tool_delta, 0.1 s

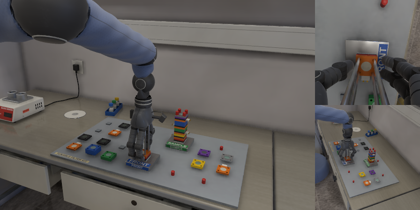R -43 490 845, -1 100 -1, -39 -1 -92, 55, tips 0 -40 177, 15 38 178, -15 38 178. Base. Camera 552, 1 34 94, 100 -2 0

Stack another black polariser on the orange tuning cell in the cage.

R495500492500500500501t500499500i500500500m500500500 B500500500
